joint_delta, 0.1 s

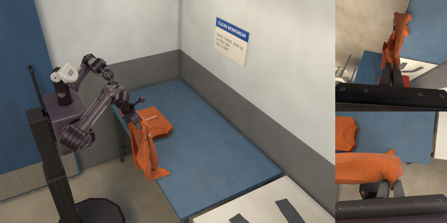R joints 23 130 22 132 -71 46 139, 356 -273 1269, 34 6 -94, 17 -98 0, 9. L joints 112 37 -68 124 -71 24 114, 351 -40 1250, 11 -57 -82, 98 18 1, 4. Torso joints 775. Base. Camera -57 -1422 2237, 37 72 -58, 89 -46 -1

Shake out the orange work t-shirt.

R500499501500501500500497 L498500502500498501498496 T526
